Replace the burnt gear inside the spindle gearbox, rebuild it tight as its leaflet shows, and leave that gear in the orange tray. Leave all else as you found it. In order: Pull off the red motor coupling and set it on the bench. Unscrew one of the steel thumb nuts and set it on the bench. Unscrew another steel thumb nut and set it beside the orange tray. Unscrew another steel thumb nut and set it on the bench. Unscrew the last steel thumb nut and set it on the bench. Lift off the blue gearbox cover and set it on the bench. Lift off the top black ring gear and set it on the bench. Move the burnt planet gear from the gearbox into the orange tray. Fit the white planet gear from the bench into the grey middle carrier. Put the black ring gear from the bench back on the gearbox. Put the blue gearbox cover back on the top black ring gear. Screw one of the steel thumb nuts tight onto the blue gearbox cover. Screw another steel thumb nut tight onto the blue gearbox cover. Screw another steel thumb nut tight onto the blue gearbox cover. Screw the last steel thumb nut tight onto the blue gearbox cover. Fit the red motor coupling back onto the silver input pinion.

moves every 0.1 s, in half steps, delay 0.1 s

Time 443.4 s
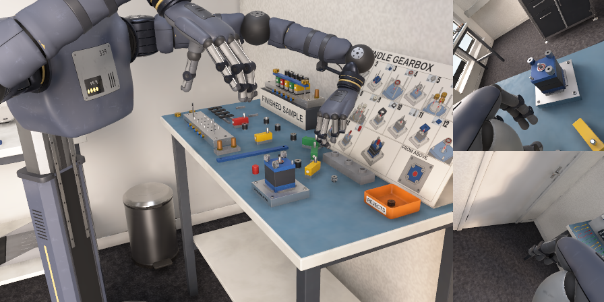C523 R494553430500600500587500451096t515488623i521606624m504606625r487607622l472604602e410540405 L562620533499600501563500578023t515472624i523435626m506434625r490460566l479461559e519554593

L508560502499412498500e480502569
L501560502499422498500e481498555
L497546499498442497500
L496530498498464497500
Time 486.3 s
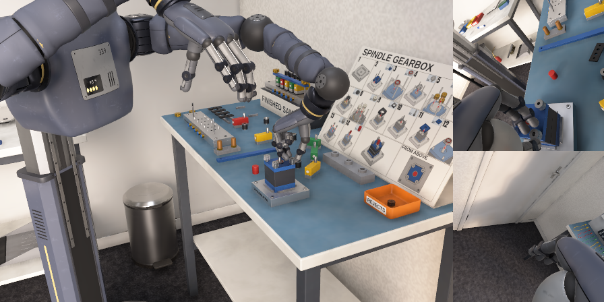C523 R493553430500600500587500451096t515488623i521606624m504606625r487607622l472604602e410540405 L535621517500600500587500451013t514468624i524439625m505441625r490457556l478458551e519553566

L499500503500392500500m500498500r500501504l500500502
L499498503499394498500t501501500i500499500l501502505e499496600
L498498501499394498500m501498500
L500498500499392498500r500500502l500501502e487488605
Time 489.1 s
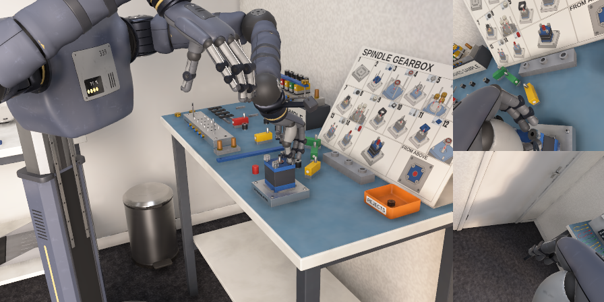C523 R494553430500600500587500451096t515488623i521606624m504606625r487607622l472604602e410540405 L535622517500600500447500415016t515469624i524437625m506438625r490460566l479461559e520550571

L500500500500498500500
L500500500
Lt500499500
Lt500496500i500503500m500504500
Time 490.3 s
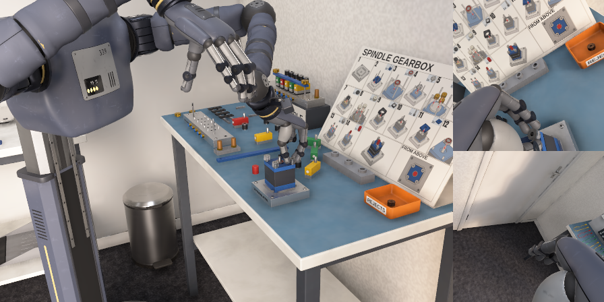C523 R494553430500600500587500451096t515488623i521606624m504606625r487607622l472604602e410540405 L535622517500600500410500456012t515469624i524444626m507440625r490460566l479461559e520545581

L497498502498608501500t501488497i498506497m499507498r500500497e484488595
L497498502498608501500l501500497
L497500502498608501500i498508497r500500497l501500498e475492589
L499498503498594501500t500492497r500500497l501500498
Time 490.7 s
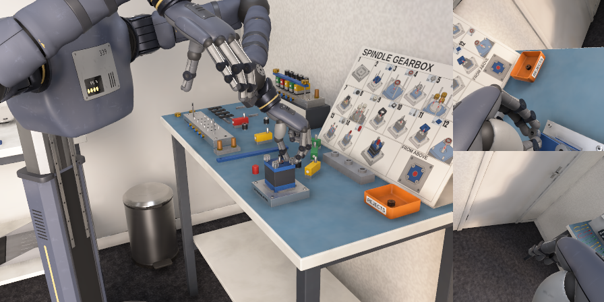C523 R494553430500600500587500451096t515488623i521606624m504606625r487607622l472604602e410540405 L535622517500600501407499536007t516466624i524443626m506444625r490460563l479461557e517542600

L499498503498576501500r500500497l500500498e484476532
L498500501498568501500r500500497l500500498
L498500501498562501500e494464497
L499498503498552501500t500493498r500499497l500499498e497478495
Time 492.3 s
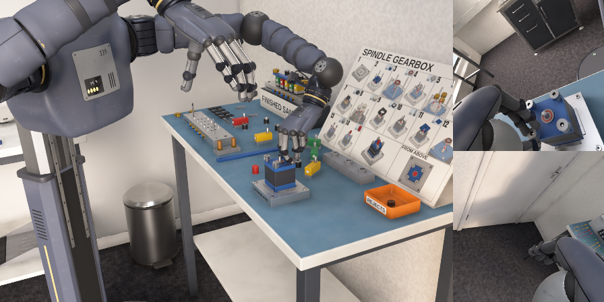C523 R494553430500600500587500451096t515488623i521606624m504606625r487607622l472604602e410540405 L535622517500600500585500552007t515466624i524444625m506444625r490458556l478458551e519554591

L500498500500608500500
L500500500502608499500
L502500499502608499500e492492423
L502498499501610497500t499491498r500499500
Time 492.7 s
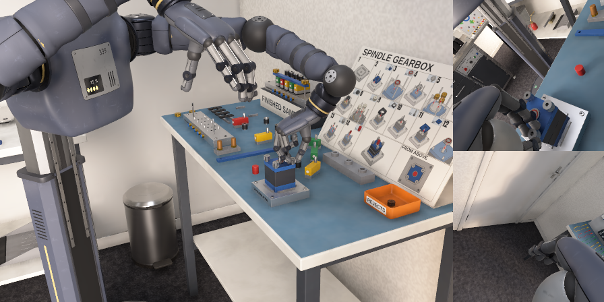C523 R494553430500600500587500451096t515488623i521606624m504606625r487607622l472604602e410540405 L535622517499600499596501473007t516466624i524444625m506445625r490458556l478458551e520555571

L500498500501592497500e494478462
L501498502502562499500
L503498501502536499500t497493498i498508498m501501499
Lt497495498i499507498
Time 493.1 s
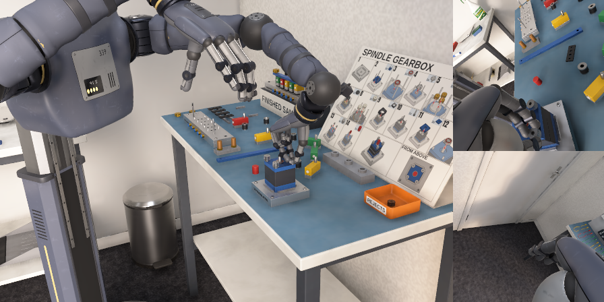C523 R494553430500600500587500451096t515488623i521606624m504606625r487607622l472604602e410540405 L535622517499600500559500419006t516466624i524443626m505446624r490457556l478458551e518551562

hold
L502500499499500498500t497494498
Lt497493497i498507497m500503498
Lt498492497i498508497
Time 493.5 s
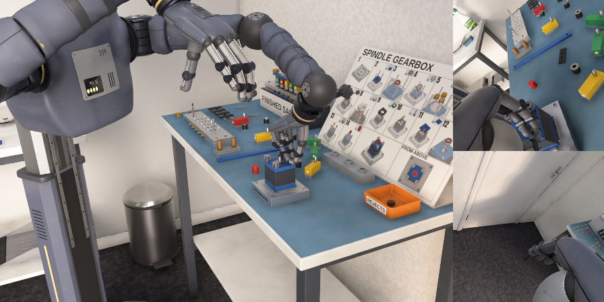C523 R494553430500600500587500451096t515488623i521606624m504606625r487607622l472604602e410540405 L535622517499600500553501416007t515466624i525444626m506445624r490457556l478458551e518551562

Lt499496499i499504499m500502499
Lt500500501i500500501m500500501
Lt500502500i500499500m500498500
Lt500503500i500498499m500497500
Lt500504500i500497499m500496500
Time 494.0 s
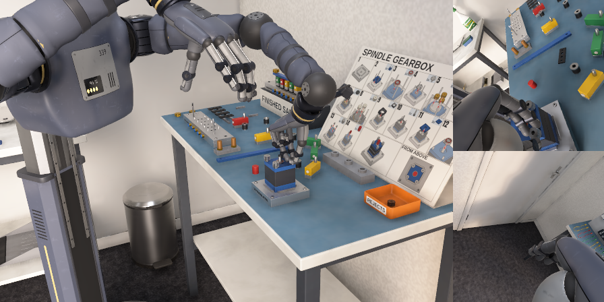C523 R494553430500600500587500451096t515488623i521606624m504606625r487607622l472604602e410540405 L535622517500600500553500415009t515467624i525442627m506444625r490457556l478458551e518551562

L501500502t500508500i500489499m500491500r500501502l500501501
Lt500505500i499490500m500489500r500500504l501503503
Li499494500m500492500r500501503l500501504
Li499499500m500497501r500502506l500501503
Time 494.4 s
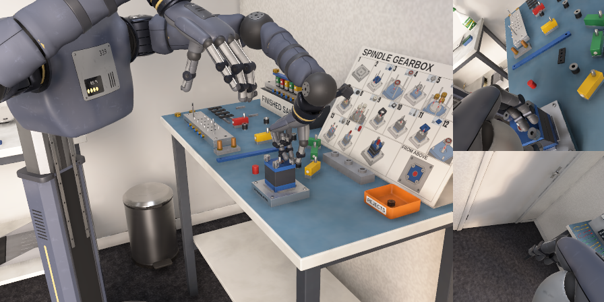C523 R494553430500600500587500451096t515488623i521606624m504606625r487607622l472604602e410540405 L535622517500600500554500416025t515474624i525433625m506435625r490458558l478459552e518551562

Lm500500501l500501505
Lr499499503
L500498500m500501500r500500502l501500504
L500492500r500500502
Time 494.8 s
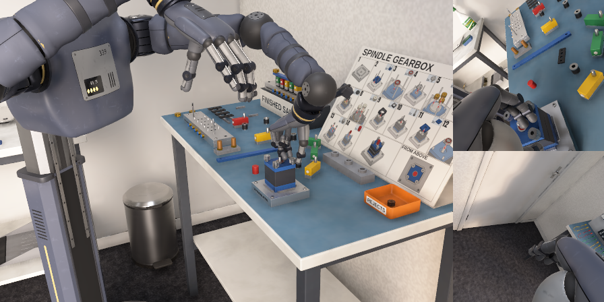C523 R494553430500600500587500451096t515488623i521606624m504606625r487607622l472604602e410540405 L535622517500600500554500416028t515474624i524432625m506432626r490459564l478461558e518551562

L500482500
L493474511500484500500r500501501
L480470530500456500500
L470476552500432500500e510486584
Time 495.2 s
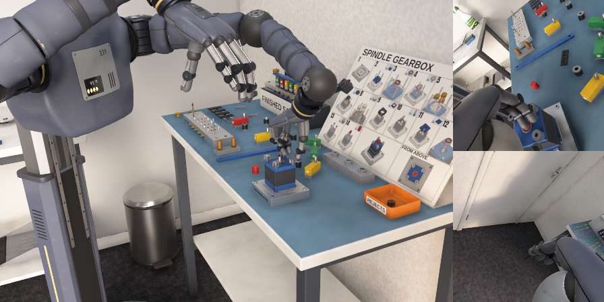C523 R494553430500600500587500451096t515488623i521606624m504606625r487607622l472604602e410540405 L535618518500600500558500418027t515474624i524432625m506432625r490459566l479461560e519550564

L461488572500416500500
L453496583500406500500
L450498585499404503500e480500656
L451504579499404503500e462500657
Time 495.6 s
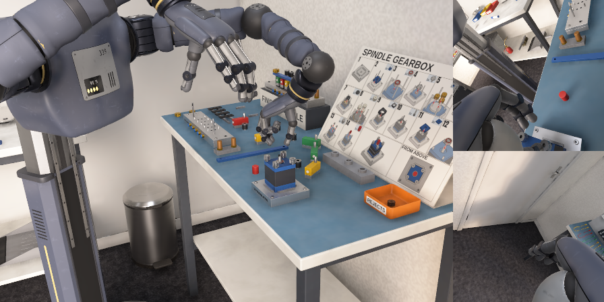C523 R494553430500600500587500451096t515488623i521606624m504606625r487607622l472604602e410540405 L527615532501600500594499465027t515474624i524432625m506432625r490460566l479461560e520548589

L455510573501404502500e447510651
L460522563501404502500e436512637
L469538550498404501500e428516623
L479554535498408501500e432522598
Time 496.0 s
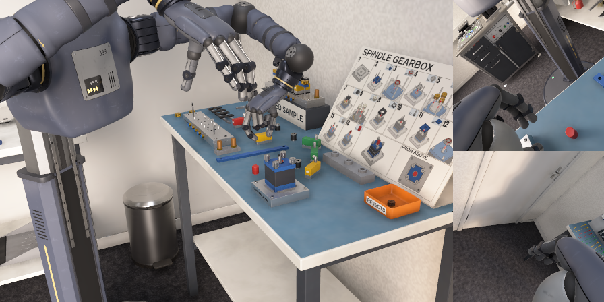C523 R494553430500600500587500451096t515488623i521606624m504606625r487607622l472604602e410540405 L517617548500600501593499537027t515474624i524432625m506432625r490460566l479461560e509549621

L487564521500412500500e442520571
L494562510500426500500e457516549
L498550504497446499500e472512528
L498532501499468498500
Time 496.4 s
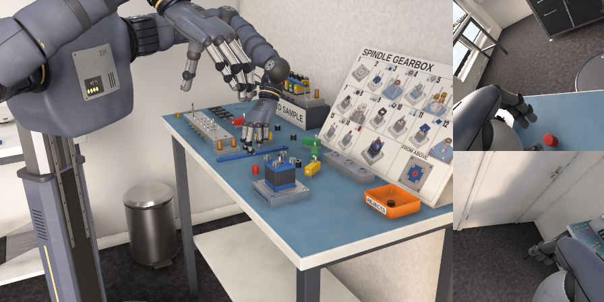C523 R494553431500600500587500451096t515488623i521606624m504606625r487607622l472604602e410540405 L514630553500600501551500586027t515474624i524432625m506432625r490460566l479461560e497553637

L500512500500486500500
hold
hold
L499522498
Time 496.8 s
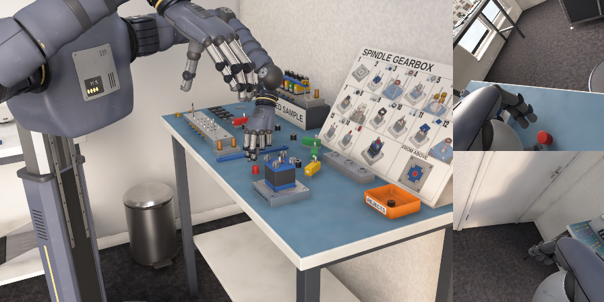C523 R494553430500600500587500451096t515488623i521606624m504606625r487607622l472604602e410540405 L514634553499600500538500593027t515474624i524432625m506432625r490460566l479461560e495554639

L499540498
L500540500
L500530500
L498518501
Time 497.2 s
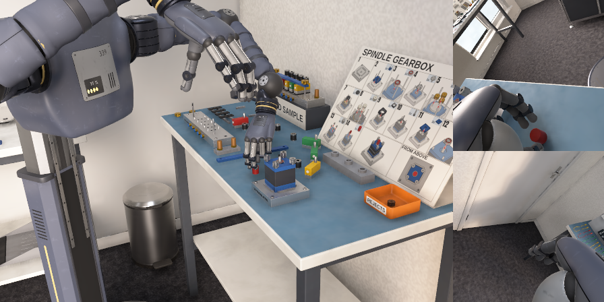C523 R494553430500600500587500451096t515488623i521606624m504606625r487607622l472604602e410540405 L514641553499600500538500593027t515474624i524432625m506432625r490460566l479461560e497556637

hold
hold
hold
Lt500497500i500505500m500505500
Lt500496500
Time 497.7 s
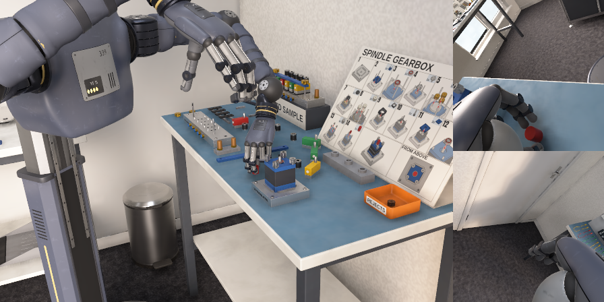C523 R494553430500600500587500451096t515488623i521606624m504606625r487607622l472604602e410540405 L514643553499600500538500593027t515474624i524432625m506432625r490460566l479461560e497556637

Lt500496500i500506500m500506500
Lt500496500i500506500m500506500
Li500506500m500506500
Lt500497501i500506500m500503500
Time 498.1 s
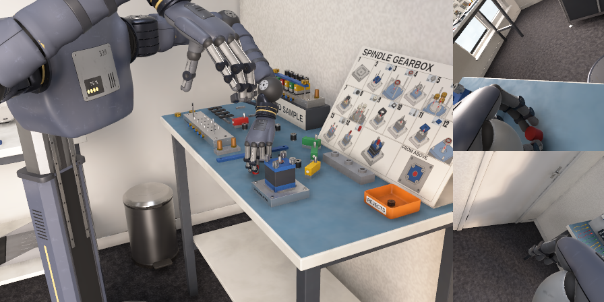C523 R494553430500600500587500451096t515488623i521606624m504606625r487607622l472604602e410540405 L514643553499600500538500593016t515470624i524439626m506439626r490460566l479461560e497556637

Lt500501500i500506500m500500499
Lt500496499i499503499m500504498
Lt501487496i498505498m499508497r500499498l500500498
Lt502483495i498505497m499509497r500500497
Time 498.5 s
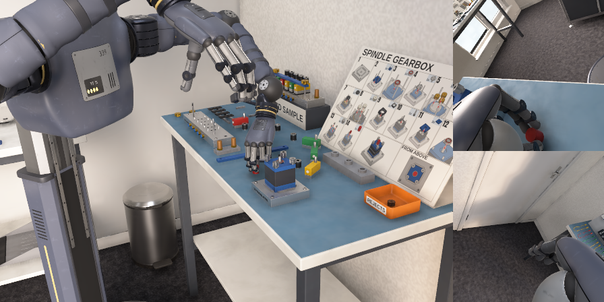C523 R494553430500600500587500451096t515488623i521606624m504606625r487607622l472604602e410540405 L514643553500600500538500593013t515471625i524444626m507441625r490460566l479461560e497556637

L500498500i499506497m499507497r500500497l501500497
L500486500t501484495i499507497m500508497r500500497
L500470500499498498500r500500497l501500498
L500452500499490498500r500500497l500500498
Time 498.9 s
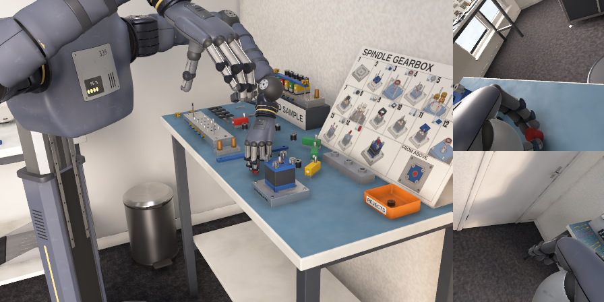C523 R494553430500600500587500451096t515488623i521606624m504606625r487607622l472604602e410540405 L514642553499600500538500593011t516468624i524443625m506442626r490460562l479461557e497556637

L499436498500480500500
L501418497501470502500r500500497l500500498
L504404491500464500500
L511412468500456500500t501483495m499509496r500499498l500499498
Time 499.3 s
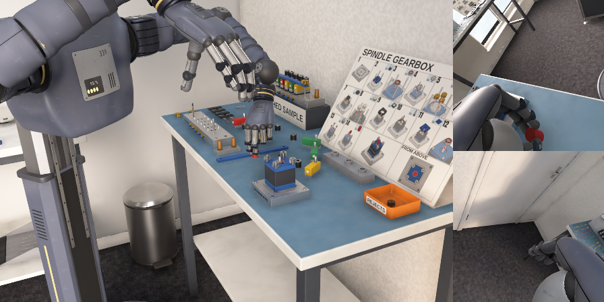C523 R494553430500600500587500451096t515488623i521606624m504606625r487607622l472604602e410540405 L514628553500600500524500597011t516468624i524443625m506442626r490460559l479460554e491554643

L524428442501452502500t501481494i498509497m499510495l500499498
L533458418501454502500t501479493m499511495r499499499e552474454
L539484405500458500500t501479492i498510496r499499499l500499499
L539496405500462500500l500499499
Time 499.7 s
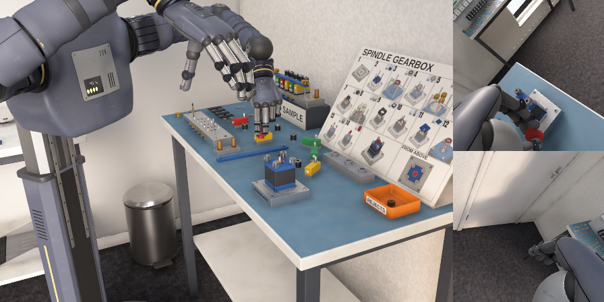C523 R493553431500600500587500451096t515488623i521606624m504606625r487607622l472604602e410540405 L518613541500600500490500600010t516468624i524443625m506442626r490459557l479459552e494550640

L536502414500466500500r500499499
L526504434499474498500
L516506456499482498500
L508506479500490500500
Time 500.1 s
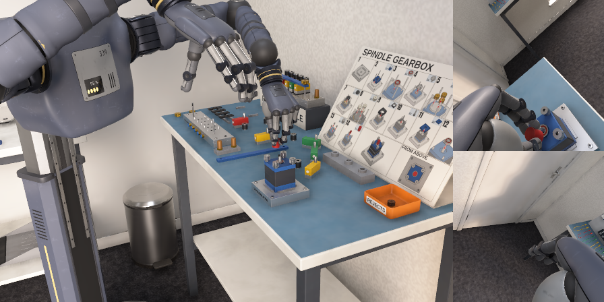C523 R494553430500600500587500451096t515488623i521606624m504606625r487607622l472604602e410540405 L526612523500600500466500594010t515467624i524444625m505442626r490458556l478458551e507547623

hold
Lm500512494r500499499
hold
hold
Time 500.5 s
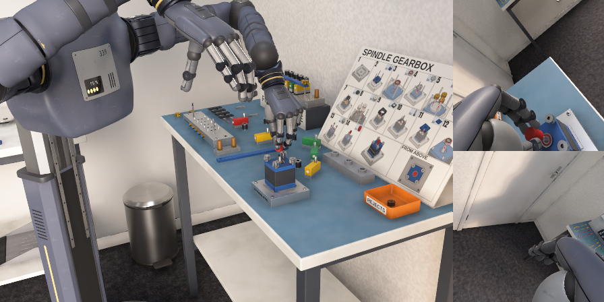C523 R494553430500600500587500451096t515488623i521606624m504606625r487607622l472604602e410540405 L527613520500600500462499592010t515467624i524444625m505442626r490458556l478458551e509547620

hold
L500514500
L503526501
L503526501
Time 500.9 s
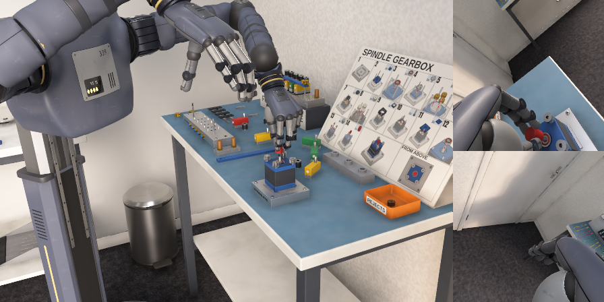C523 R494553430500600500587500451096t515488623i521606624m504606625r487607622l472604602e410540405 L527615520500600501462499593010t515467624i524444625m506442626r490457556l478458551e509547620

L500520500
hold
L498504501
Lt500479493
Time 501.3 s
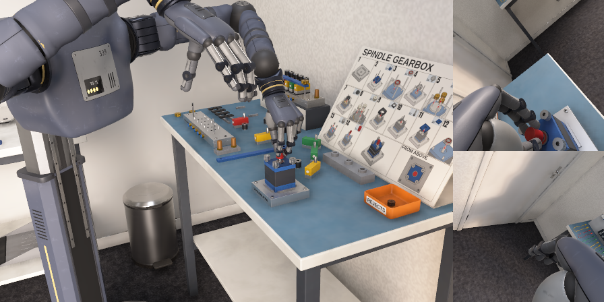C523 R494553430500600500587500451096t515488623i521606624m504606625r487607622l472604602e410540405 L528618520500600500462500593010t515468624i524444625m506442626r490457556l478458551e510549620

hold
hold
hold
L498506501
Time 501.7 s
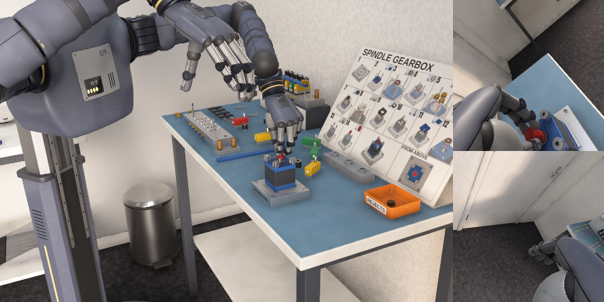C523 R494553430500600500587500451096t515488623i521606624m504606625r487607622l472604602e410540405 L528618520500600500462500593010t515468624i524444625m506442626r490457556l478458551e510549620

L498510501
L498512501
L500516500
L500516500
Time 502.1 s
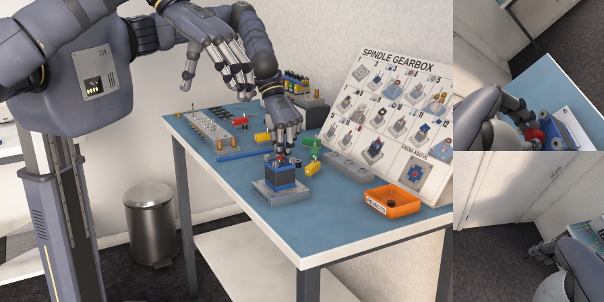C523 R493553430500600500587500451096t515488623i521606624m504606625r487607622l472604602e410540405 L527619520500600500462500593010t514468624i524444625m506442625r490457556l478458551e510549620

L499518503
L499520503
L499522503
L499522503
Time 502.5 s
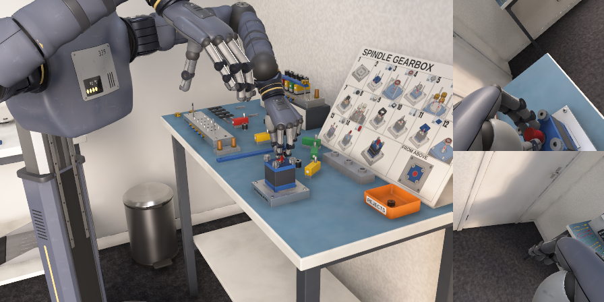C523 R493553431500600500587500451096t515488623i521606624m504606625r487607622l472604602e410540405 L527620520501600500462501593009t514468624i524445625m506442625r490457556l478458551e510550619

hold
hold
hold
hold
hold
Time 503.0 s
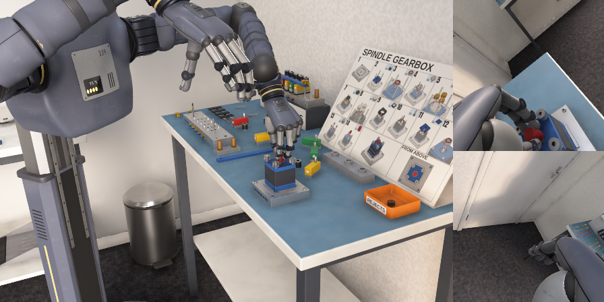C523 R493553431500600500587500451096t515488623i521606624m504606625r487607622l472604602e410540405 L527620520501600500462500593010t514468624i524445625m506442625r490457556l478458551e510550619

L500508504
L500502504
L501496502e499492503
L500492500e500490500
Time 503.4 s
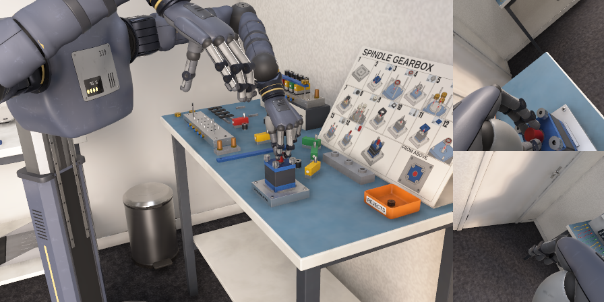C523 R494553430500600500587500451096t515488623i521606624m504606625r487607622l472604602e410540405 L527620520500600500462500592010t514468624i524444625m506442625r490457556l478458551e510550619

L499492498t502478491i498508497m500511495e500494500
Le500500500
hold
hold
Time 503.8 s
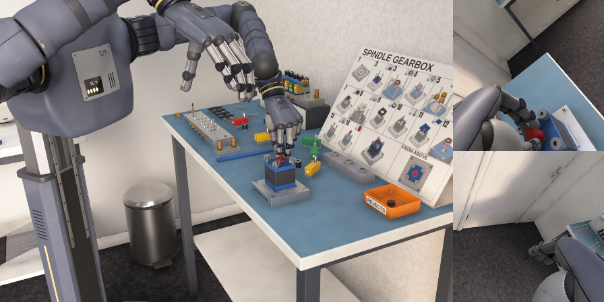C523 R494553430500600500587500451096t515488623i521606624m504606625r487607622l472604602e410540405 L527619520500600501462499593010t514468624i524444625m506442626r490457556l478458551e510549619

L501504502
L499508503
L498508501
hold
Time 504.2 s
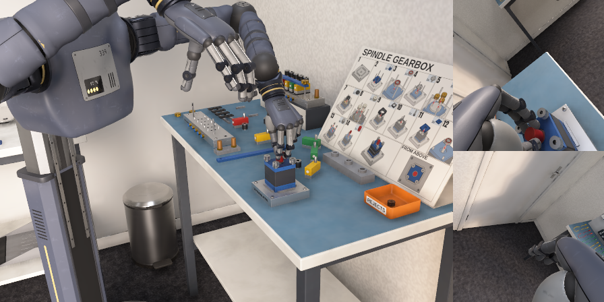C523 R494553430500600500587500451096t515488623i521606624m504606625r487607622l472604602e410540405 L527620520500600500462500593010t514467624i524444625m507441626r490457556l478458551e510549619

hold
hold
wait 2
Lt501489497i499505499m500506498
Lt500501500i500501500m500501500
